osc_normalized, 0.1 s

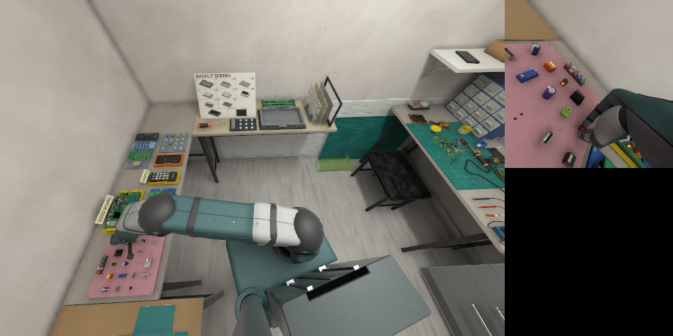R 322 645 829, 8 -3 -100, 28 96 0, 0, tips 15 37 124, 16 57 125, 6 44 72. Base. Camera 6 151 1684, 51 -18 -84, -32 -95 0

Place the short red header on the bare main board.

[0.001, 0.003, 0.011, 0.000, 0.000, 0.000, 0.99, 0.000, 0.000, 0.000, 0.000, 0.000, 0.000, 0.000, 0.000, 0.000, 0.000, 0.000, 0.000]
